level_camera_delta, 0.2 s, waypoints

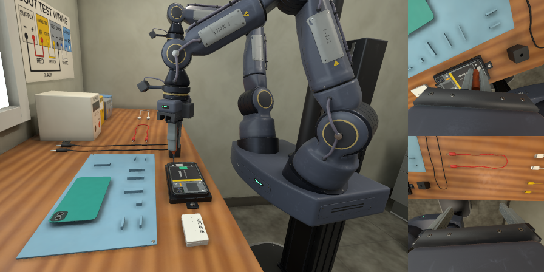R -123 15 943, 0 100 0, -32 0 95, 110. L -66 186 558, 0 100 0, 29 0 96, 14. Camera 1085, 2 27 96, 100 -7 0

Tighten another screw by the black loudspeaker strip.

R500500500500500500500 L500501500500524500487
